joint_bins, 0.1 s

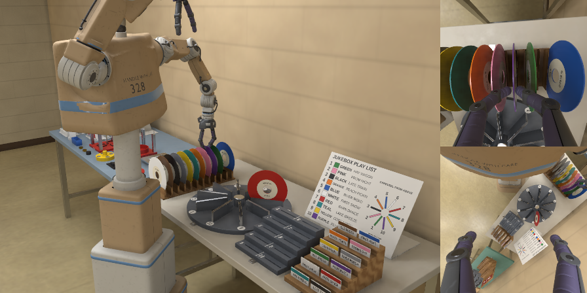R joints 159 -19 -123 50 60 107 -153, 237 57 790, 14 0 -99, 0 100 0, 126, tips 0 -74 146, 0 74 147. L joints 39 91 -103 88 -28 5 -38, 108 607 184, -3 -4 -100, 60 80 -6, 6, tips 0 11 146, 0 -12 147. Torso joints 736. Base. Camera 820 -1406 880, -29 91 -31, 95 30 -1

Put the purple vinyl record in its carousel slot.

128 128 128 128 128 128 128 255 128 128 128 128 128 128 128 128 128 128 128 128 128 0 128 127 128 128 129 128 128 128 128 128
